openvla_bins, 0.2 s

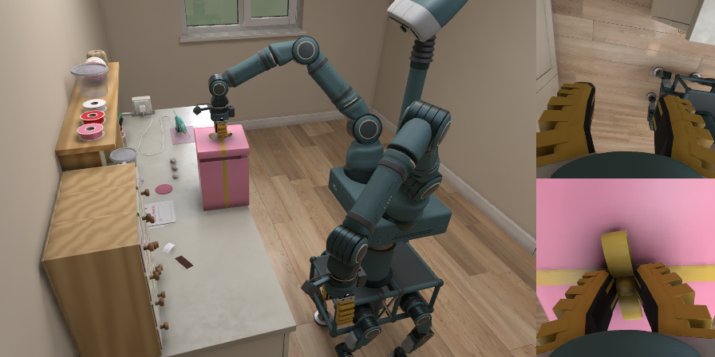R -187 -178 1594, -2 83 55, -32 -53 79, 16. L 162 303 960, -2 83 55, -28 -53 80, 52. Camera 1038, 2 -83 -55

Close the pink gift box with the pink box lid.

127 134 133 125 128 128 34 128 128 128 128 128 128 146
